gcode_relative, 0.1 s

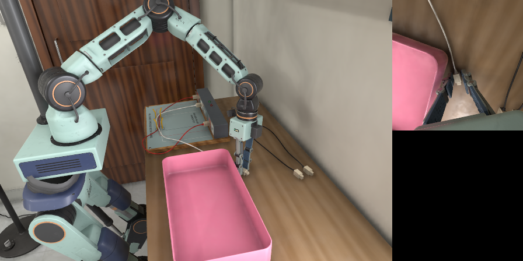R 536 -65 23, -9 -6 -99, 82 57 -10, 25. Base. Camera 293 -805 621, 11 86 -50, 98 -17 -7

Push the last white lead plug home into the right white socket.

G91 G1 X0.0 Y0.0 Z0.0 A0.0 B0.0 C0.0 S0.0
